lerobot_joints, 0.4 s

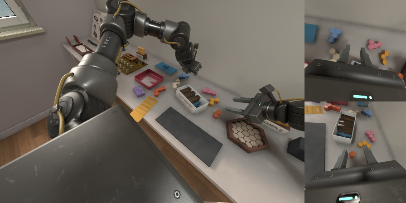R joints 87 20 -84 94 -44 -1 -121, 587 74 139, 20 76 -62, 93 6 37, 48. L joints 115 47 -121 103 -50 -18 -39, 664 348 137, 64 -1 -77, -2 -100 0, 32. Torso joints 678. Base. Camera 100 61 521, 42 51 -75, 77 -64 0
{"right_j1.pos": 86.7, "right_j2.pos": 19.5, "right_j3.pos": -83.5, "right_j4.pos": 93.7, "right_j5.pos": -43.7, "right_j6.pos": -0.9, "right_j7.pos": -121.2, "right_grip.pos": 44, "left_j1.pos": 115.5, "left_j2.pos": 46.7, "left_j3.pos": -121.1, "left_j4.pos": 102.8, "left_j5.pos": -50.4, "left_j6.pos": -17.7, "left_j7.pos": -38.5, "left_grip.pos": 29, "t1.pos": 677.7, "forward.pos": 0.0, "left.pos": 0.0, "turn_left.pos": 0.0}

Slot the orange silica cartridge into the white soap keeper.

{"right_j1.pos": 87.2, "right_j2.pos": 14.6, "right_j3.pos": -84.5, "right_j4.pos": 84.4, "right_j5.pos": -51.9, "right_j6.pos": 5.7, "right_j7.pos": -110.2, "right_grip.pos": 44, "left_j1.pos": 115.5, "left_j2.pos": 46.6, "left_j3.pos": -121.1, "left_j4.pos": 102.9, "left_j5.pos": -50.5, "left_j6.pos": -18.0, "left_j7.pos": -38.3, "left_grip.pos": 29, "t1.pos": 677.7, "forward.pos": 0.0, "left.pos": 0.0, "turn_left.pos": 0.0}
